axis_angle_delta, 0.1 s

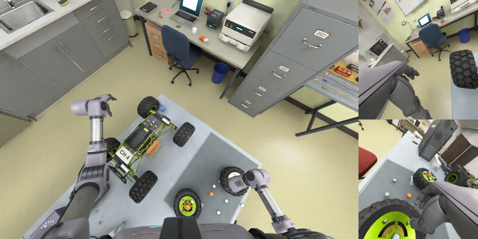R 89 -339 885, 1 0 -100, -47 88 0, 31, tips 15 24 124, 23 70 125, 5 70 125, -11 40 66, -27 37 59. L 593 424 1073, 0 0 -100, -100 0 0, 96, tips 15 12 123, 26 -105 124, 5 -106 125, -16 -106 122, -40 -102 103. Base. Camera 216 -2 1773, 36 -1 -93, -4 -100 0

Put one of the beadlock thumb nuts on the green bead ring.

right position: -1.0 4.8 -1.4; rotation: 0.00 0.00 1.00 15.0; gripper: 3.3; thumb: 0.0 -0.1 0.0; index: 0.0 0.0 0.0; middle: 0.0 0.0 0.0; ring: 0.0 0.0 0.0; little: 0.0 0.0 0.0
left position: 0.0 0.0 0.0
base: 0.0 0.0 0.0
